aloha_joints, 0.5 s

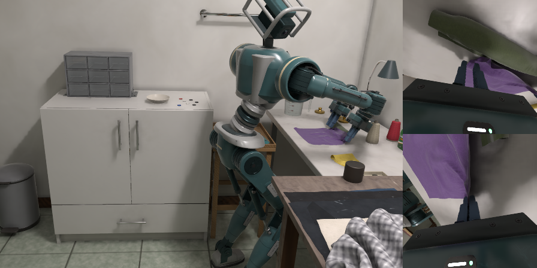R joints 73 23 -89 68 100 -91 -29, 463 -109 789, -42 12 -90, 86 -27 -43, 2. L joints 80 2 -104 35 -78 96 -154, 530 103 789, -37 12 -92, -13 -99 -8, 16. Torso joints 348. Base. Camera -842 -1400 1416, 36 87 -35, 93 -37 4
[1.392, 0.033, -1.811, 0.605, -1.368, 1.669, -2.688, 0.15, 1.279, 0.399, -1.560, 1.179, 1.753, -1.594, -0.503, 0.02, 0.348, 0.000, 0.000, 0.000]

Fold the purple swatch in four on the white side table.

[1.454, 0.103, -1.791, 0.743, -1.366, 1.641, -2.536, 0.17, 1.279, 0.398, -1.560, 1.178, 1.754, -1.595, -0.503, 0.01, 0.348, 0.000, 0.000, 0.000]
